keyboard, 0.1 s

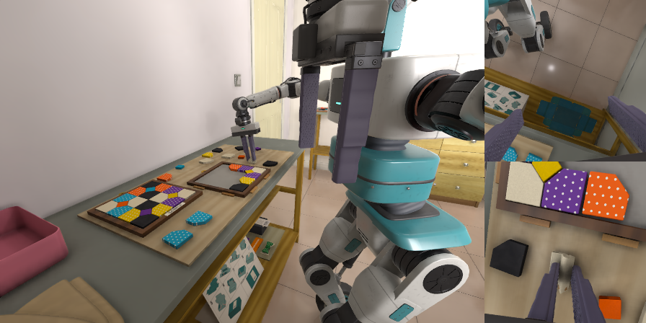R 31 348 992, 16 98 -7, -90 18 40, 19. L 110 99 294, 0 100 0, 3 0 -100, 128. Base. Camera 1180, -1 34 94, 100 4 0

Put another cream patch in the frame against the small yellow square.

R> a2 r13 s6 x6
